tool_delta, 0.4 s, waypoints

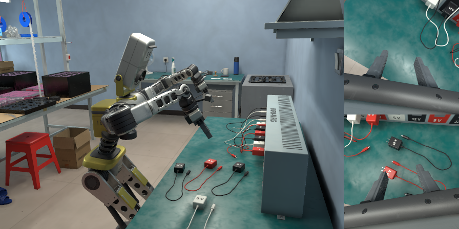R 139 414 1184, 53 85 3, 4 0 -100, 58. L 224 399 1754, 55 84 2, 3 0 -100, 54. Base. Camera 605, -1 27 96, 100 3 0

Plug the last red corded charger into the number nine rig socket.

R463477553538497438500 L500500500 B500500500
